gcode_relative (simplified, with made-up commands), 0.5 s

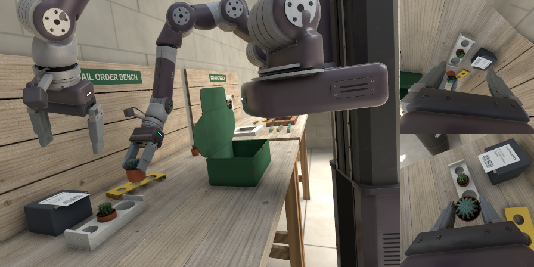R 479 42 125, 29 62 -73, 90 -43 0, 56. L 487 275 245, 27 -35 -90, 96 10 26, 94. Base. Camera 151 720 301, 18 -97 -15, -98 -16 -13

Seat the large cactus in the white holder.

T1 G91 G1 X23.7 Y44.5 Z-41.2 A0.4 B-0.1 C-0.5 S53.7
T2 G91 G1 X0.3 Y0.3 Z-0.2
